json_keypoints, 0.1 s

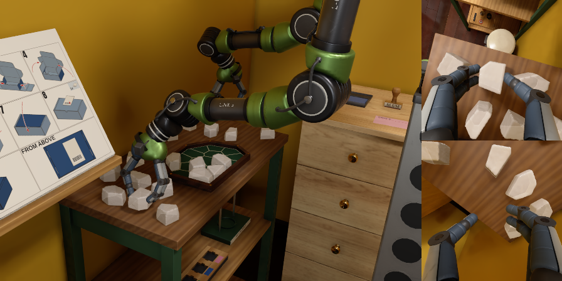R 551 -288 88, 0 0 -100, 65 76 0, 50, tips 0 -34 145, 12 33 147, -12 33 147. L 483 299 46, -7 40 -91, 98 18 0, 38, tips 0 27 145, 12 -27 146, -12 -28 147. Base. Camera -119 1072 641, 43 -80 -42, -87 -49 4
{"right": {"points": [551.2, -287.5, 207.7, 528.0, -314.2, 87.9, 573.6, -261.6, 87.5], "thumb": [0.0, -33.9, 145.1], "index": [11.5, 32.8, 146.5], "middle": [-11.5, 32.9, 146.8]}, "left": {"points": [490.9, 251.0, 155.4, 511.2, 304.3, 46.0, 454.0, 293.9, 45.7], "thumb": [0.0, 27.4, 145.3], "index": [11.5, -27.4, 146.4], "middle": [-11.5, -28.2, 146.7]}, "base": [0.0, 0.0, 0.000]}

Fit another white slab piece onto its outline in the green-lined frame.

{"right": {"points": [551.0, -287.7, 207.7, 527.6, -314.5, 87.9, 573.5, -261.5, 87.6], "thumb": [0.0, -34.1, 145.1], "index": [11.5, 32.7, 146.6]}, "left": {"points": [493.3, 236.7, 192.8, 506.2, 288.8, 83.3, 463.8, 281.0, 83.1], "thumb": [0.0, 17.4, 143.0], "index": [11.5, -19.5, 144.6], "middle": [-11.5, -19.6, 145.0]}, "base": [0.2, 0.0, 0.000]}
